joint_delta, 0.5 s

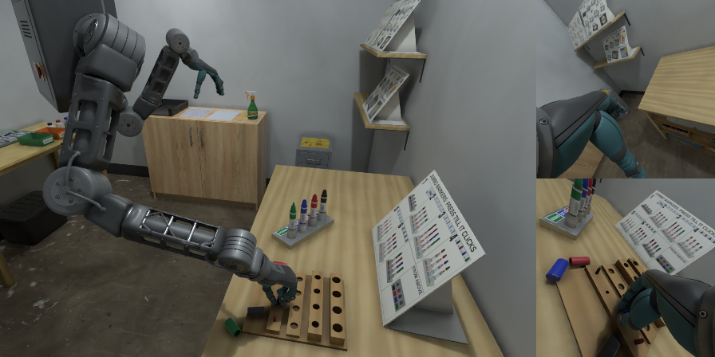R joints -33 14 45 90 55 -42 -37, 213 -618 40, 0 -1 -100, 94 -35 0, 5, tips 15 37 124, 24 57 125, 6 56 126, -10 40 66. L joints 20 -7 -27 128 -15 -115 18, 454 70 421, 0 0 -100, -100 0 0, 96, tips 15 12 123, 21 -106 124, 4 -106 125, -13 -107 122. Torso joints 569. Camera -189 -1026 669, 59 67 -44, 76 -65 2

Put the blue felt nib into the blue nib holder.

R500500500500500500500495t500505499i500496500m500495499r500500499
